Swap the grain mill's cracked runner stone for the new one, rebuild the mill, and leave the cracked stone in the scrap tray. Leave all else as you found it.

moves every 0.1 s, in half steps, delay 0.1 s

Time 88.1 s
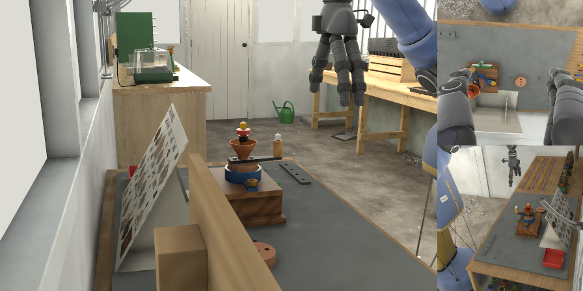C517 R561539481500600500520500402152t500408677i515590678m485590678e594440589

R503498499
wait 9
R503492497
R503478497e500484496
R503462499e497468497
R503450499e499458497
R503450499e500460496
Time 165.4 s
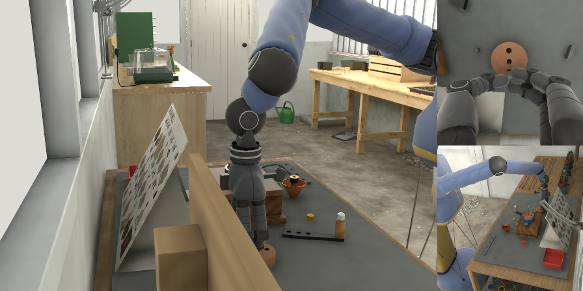C517 R514613448500600500522500403000t500486659i515510661m485505658e552486546

hold
hold
hold
R504500500500498500500
R504504500
R502508501
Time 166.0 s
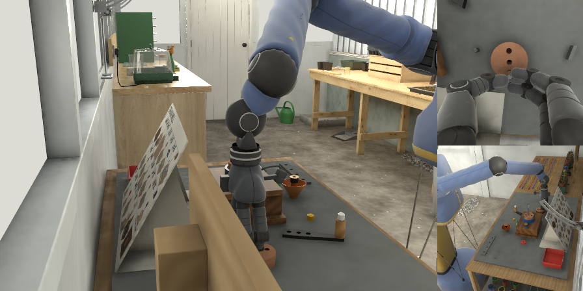C517 R514613448500600500523500403000t500486659i515510661m485505658e552486546

R502508501
R503508499
R503508499
R503508499
R503506499
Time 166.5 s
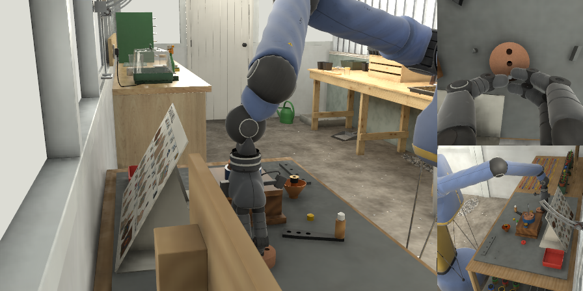C517 R514616448500600500523500403000t500486659i515510661m485505658e552488545

hold
hold
hold
Rt500501500i500497498
R503500499t500500501i500499500
Rt500498500i500502500m500502500
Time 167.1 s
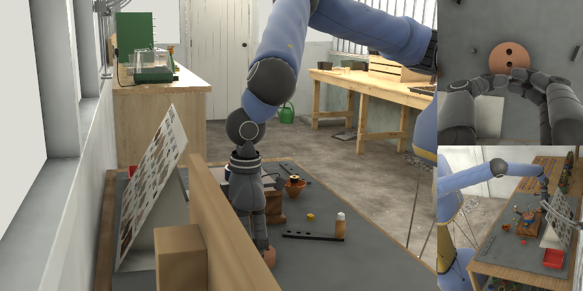C517 R514617448500600500523500403000t500486659i515510661m485505658e552488545

R502498501t500497500i500503500m500503500
R502496501t500496499i500505500m500505500
R503494499t500491501i500510500m500511501
R503492499t500490500i500513500m500515501e506498490
R504488500t500493500i500510499m500513501
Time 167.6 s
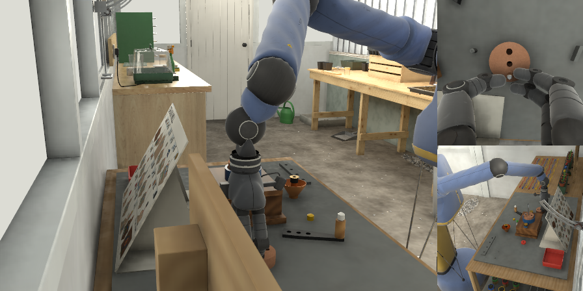C517 R514616448500600500523500403018t500477659i515519661m485515659e552488545

R504474500i500505500
R501456503500496500500i500501500m500504501
R502430516500478500500
R506410533500456500500
R511398554500438500500t500501500
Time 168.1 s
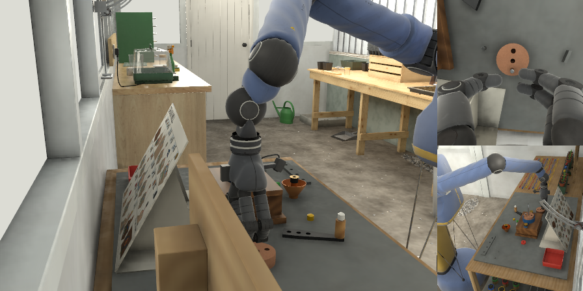C517 R514602452500600499539500408028t500474659i515524660m485524660e554476550

R514402572500424500500e509416564
R513406582503412499500e512418572
R512410584503404499500e525410568
R514412585503400499500e537404564
R516414586503398499500e546404563
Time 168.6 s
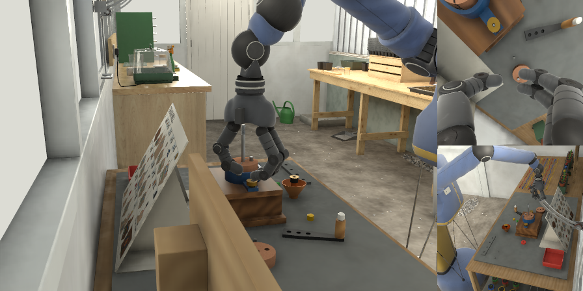C517 R517578473499600499594501465027t500475659i515524660m485524660e560450571

R515416588501398498500e553408562
R515420592501402498500e557412563
R515426598503406499500
R515436603503412499500
R516464601501424498500e517466586
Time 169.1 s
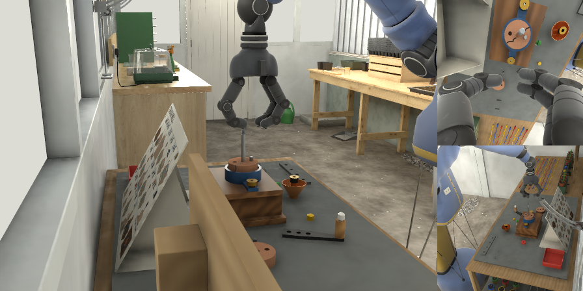C517 R521559499499600500586501551027t500475659i515524660m485524660e575426590

R516496597501436498500e478506599
R509534570503456499500e448544578
R505562536503474499500e434568547
R505584509503488499500e418592528
R506588500e413606524
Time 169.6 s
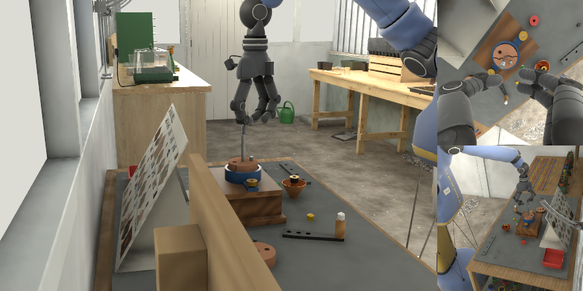C517 R523569514500600499561500579027t500475659i515524660m485524660e563437609

R504570500e428594519
R504546501e458558509
R504520500
R505504498
hold
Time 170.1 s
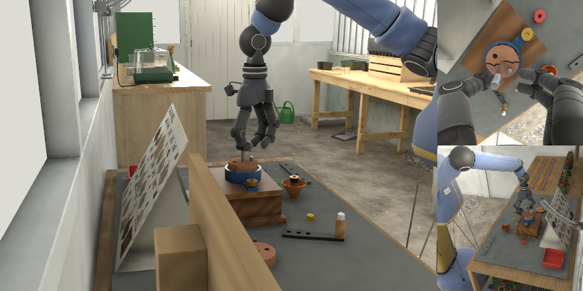C517 R523580514500600500562500579027t500475659i515524660m485524660e553450612

hold
R500508500t500504500i500495500m500496500e488518502
R500516500t500505500m500495500e481532505
R501526498i500495500m500495500e473546509
R501528498t500503500i500495500m500495500e475542503
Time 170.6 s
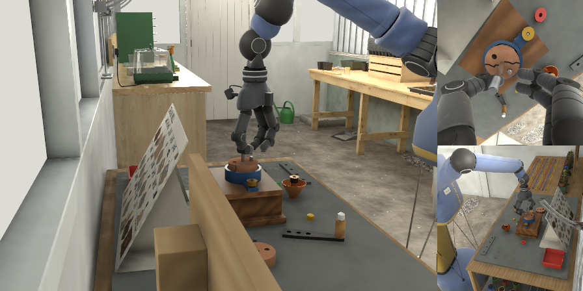C517 R522584514500600500562500579018t500479659i515520660m485520660e550455613

R503528499t500503500i500495500m500495500
R503518497t500503500i500495500m500495500
R503508497t500503500i500495500m500495500
Rt500504500i500495500m500495500
Rt500504500i500495500m500495500
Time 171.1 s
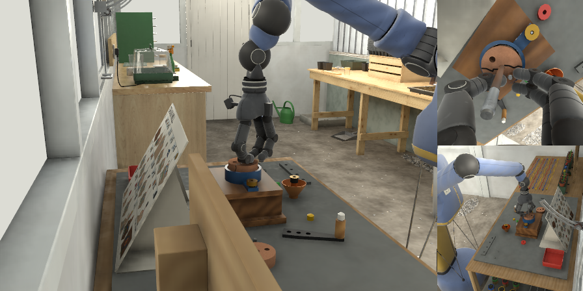C517 R522588514500600500562500579007t500483659i515513660m485513660e548458612

Rt500504500i500495500m500495500
Rt500501500i500498500m500495500
Rt500500499i500499499m500500499
Rt500502498i500497498m500500499
R503496499
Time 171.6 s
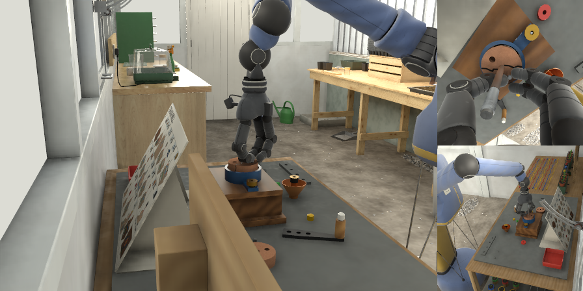C517 R522589514500600500562500579002t500485658i515511660m485509660e548458612

R503482499t500504498i500496498m500498499
R503460499t500503499
R503428499t500502500i500497499m500499500
R503404499t500501500m500501500e529454509
R503394499e534448507
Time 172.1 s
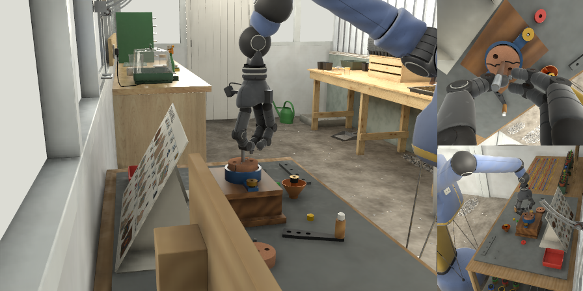C517 R522575514500600500562500579000t500486658i515511661m485507659e552451615

R504400495e532454500
R504418474m500499500e523464479
R505442448500498500500t500502499i500496498e515478452
R507478417e503496422
R511510397502498501500
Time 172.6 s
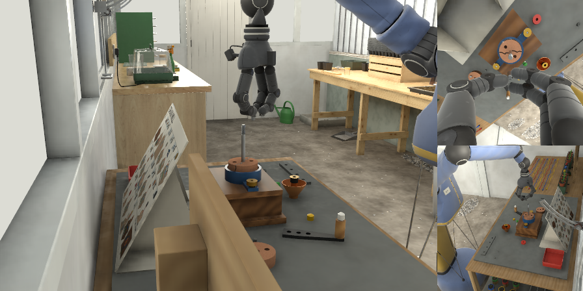C517 R523557504500600499561500579000t500486658i515511661m485507659e558443606

R512540389
R512558393500498500500t500501499i500497498m500501500
R509568400
R510572405497498501500t500502499i500496498
R510576405m500499500e490558406
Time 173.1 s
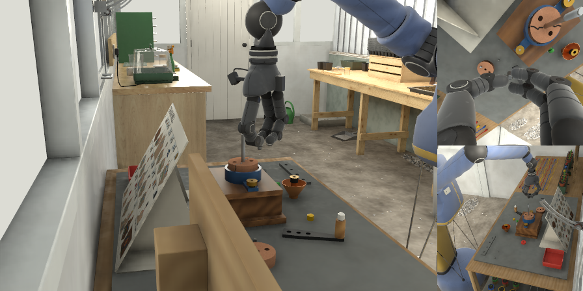C517 R525573476501600501560499580001t500486658i515510660m485508659e555454578

R511580407499496502500t500503499
R509584411
R509588418497498503500i500495498
R506588436t500503499m500499500
R504584458
